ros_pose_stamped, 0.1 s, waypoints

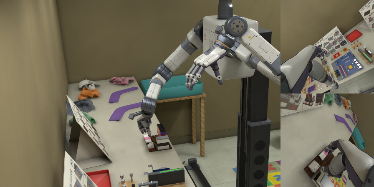R 444 -121 93, -20 -1 -98, 31 -95 -6, 47, tips 15 16 125, 24 78 125, 7 77 125, -10 40 63, -22 39 57. L 311 451 537, 0 0 -100, -100 0 0, 96, tips 15 12 123, 21 -106 124, 4 -106 125, -13 -107 122, -28 -104 102. Base. Camera 715 1605 948, -14 -93 -34, -98 17 -7
right_pose: {position: {x: 0.4437, y: -0.1210, z: 0.0927}, orientation: {x: -0.982, y: -0.160, z: 0.101, w: 0.012}}
right_gripper: {position: 0.0467}
right_thumb: {thumb_x: 0.0151, thumb_y: 0.0159, thumb_z: 0.1246}
right_index: {index_x: 0.0239, index_y: 0.0779, index_z: 0.1251}
right_middle: {middle_x: 0.0066, middle_y: 0.0774, middle_z: 0.1252}
right_ring: {ring_x: -0.0098, ring_y: 0.0404, ring_z: 0.0632}
right_little: {little_x: -0.0217, little_y: 0.0389, little_z: 0.0572}
left_pose: {position: {x: 0.3106, y: 0.4505, z: 0.5371}, orientation: {x: -0.707, y: 0.707, z: 0.000, w: 0.000}}
left_gripper: {position: 0.0960}
left_thumb: {thumb_x: 0.0150, thumb_y: 0.0120, thumb_z: 0.1231}
left_index: {index_x: 0.0211, index_y: -0.1057, index_z: 0.1242}
left_middle: {middle_x: 0.0040, middle_y: -0.1062, middle_z: 0.1253}
left_ring: {ring_x: -0.0126, ring_y: -0.1069, ring_z: 0.1215}
left_little: {little_x: -0.0281, little_y: -0.1044, little_z: 0.1022}
base: {forward: 0.0000, left: 0.0000, turn_left: 0.000}

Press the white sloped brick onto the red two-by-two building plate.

right_pose: {position: {x: 0.4564, y: -0.1369, z: 0.1257}, orientation: {x: -0.962, y: -0.269, z: 0.054, w: 0.011}}
right_gripper: {position: 0.0476}
right_thumb: {thumb_x: 0.0152, thumb_y: 0.0160, thumb_z: 0.1246}
right_index: {index_x: 0.0239, index_y: 0.0777, index_z: 0.1250}
right_middle: {middle_x: 0.0064, middle_y: 0.0778, middle_z: 0.1251}
right_ring: {ring_x: -0.0098, ring_y: 0.0404, ring_z: 0.0659}
right_little: {little_x: -0.0207, little_y: 0.0389, little_z: 0.0589}
left_pose: {position: {x: 0.3106, y: 0.4506, z: 0.5369}, orientation: {x: -0.707, y: 0.707, z: 0.000, w: 0.000}}
base: {forward: 0.0000, left: 0.0005, turn_left: 0.000}
